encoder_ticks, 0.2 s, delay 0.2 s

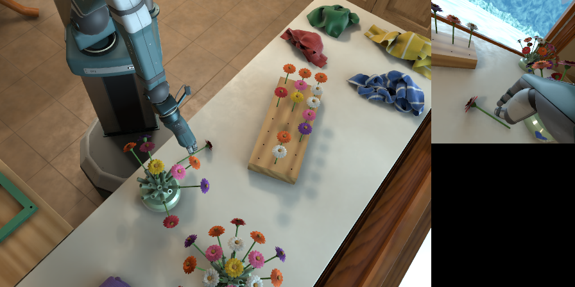R joints -32 30 137 -25 22, 422 259 71, -7 22 -97, 97 26 -1, 0, tips 15 38 123, 17 57 127, 7 44 69. Torso joints 618. Base. Camera 1047 192 1177, -49 11 -87, 18 98 3
1682,2386,3605,1764,2295,0,15,38,123,17,57,127,7,44,69,618,0,0,2048

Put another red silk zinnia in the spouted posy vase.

1644,2384,3491,2021,2022,43,15,7,124,16,87,126,7,44,73,618,0,0,2048
